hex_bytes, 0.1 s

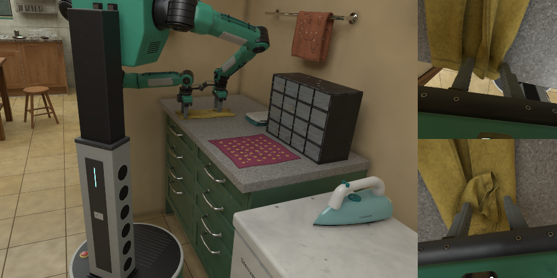R 76 539 1807, -6 99 15, -33 -16 93, 51. L -110 545 1692, -6 98 16, 33 17 -93, 42. Base. Camera 1485, 2 38 93, 100 -5 0

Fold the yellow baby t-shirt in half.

8078668158008008008A67FD7A58128008008009D8800800800
